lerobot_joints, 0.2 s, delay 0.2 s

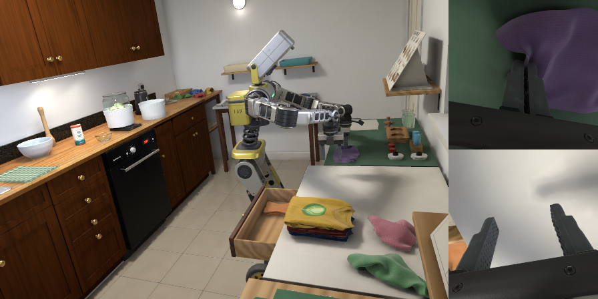R joints 88 58 -101 114 84 -78 -28, 396 -239 896, 0 1 -100, 99 -10 0, 60. L joints 59 27 -70 82 66 -87 44, 484 115 824, -1 -8 -100, -10 -99 8, 2. Torso joints 423. Base. Camera 365 -1817 1501, -28 91 -31, 96 25 -14
{"right_j1.pos": 87.7, "right_j2.pos": 57.9, "right_j3.pos": -101.4, "right_j4.pos": 113.6, "right_j5.pos": 83.7, "right_j6.pos": -78.2, "right_j7.pos": -27.7, "right_grip.pos": 54, "left_j1.pos": 58.6, "left_j2.pos": 27.0, "left_j3.pos": -69.8, "left_j4.pos": 81.9, "left_j5.pos": 65.7, "left_j6.pos": -87.3, "left_j7.pos": 43.8, "left_grip.pos": 2, "t1.pos": 422.6, "forward.pos": 0.0, "left.pos": 0.0, "turn_left.pos": 0.0}

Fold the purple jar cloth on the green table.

{"right_j1.pos": 87.7, "right_j2.pos": 57.9, "right_j3.pos": -101.4, "right_j4.pos": 113.6, "right_j5.pos": 83.7, "right_j6.pos": -78.1, "right_j7.pos": -27.7, "right_grip.pos": 54, "left_j1.pos": 61.0, "left_j2.pos": 24.3, "left_j3.pos": -70.3, "left_j4.pos": 82.8, "left_j5.pos": 64.9, "left_j6.pos": -91.2, "left_j7.pos": 47.3, "left_grip.pos": 0, "t1.pos": 422.7, "forward.pos": 0.0, "left.pos": 0.0, "turn_left.pos": 0.0}
